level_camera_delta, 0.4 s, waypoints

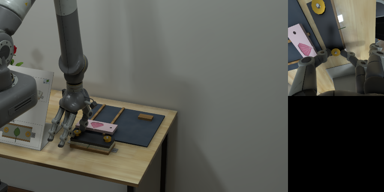R -242 977 1566, 0 100 0, -63 0 -78, 28, tips 0 -27 176, 30 108 170, 0 24 178, -30 105 171. Camera 1801, 1 47 88, 100 -2 0

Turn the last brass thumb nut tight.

R500498499500410500506t500497500i500507495m500503500r500508494
